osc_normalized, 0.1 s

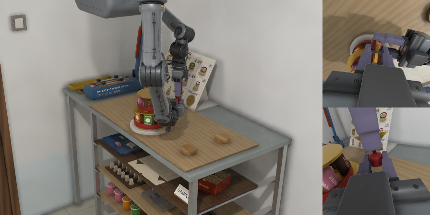R 334 -29 159, 76 65 0, 65 -76 0, 27. L 335 -29 206, 1 0 -100, -75 -66 -1, 24. Base. Camera -851 -1588 935, 53 76 -38, 82 -57 1

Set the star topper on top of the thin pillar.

[0.000, 0.000, 0.000, 0.000, 0.000, 0.000, 1.00, 0.000, 0.000, 0.000, 0.000, 0.000, 0.000, 0.53, 0.000, 0.000, 0.000]
